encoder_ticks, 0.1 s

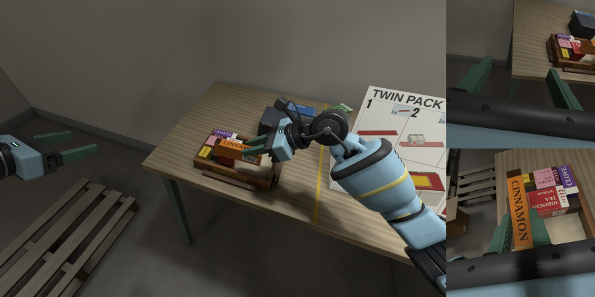R joints 62 28 -35 100 -108 69 -27, 555 -70 128, 28 75 -60, 93 -36 0, 26. L joints 17 68 6 127 -112 40 6, 501 333 201, 79 -44 -44, -48 -88 1, 81. Torso joints 451. Base. Head 0 46. Camera 168 0 527, 70 0 -72, 0 -100 0
2755,2367,1646,3185,823,2829,1737,26,2243,2821,2119,3492,773,2508,2116,81,451,0,0,2048,2048,2571

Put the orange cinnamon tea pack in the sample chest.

2758,2352,1637,3166,812,2818,1731,23,2242,2821,2120,3493,773,2508,2116,81,451,0,0,2048,2047,2571
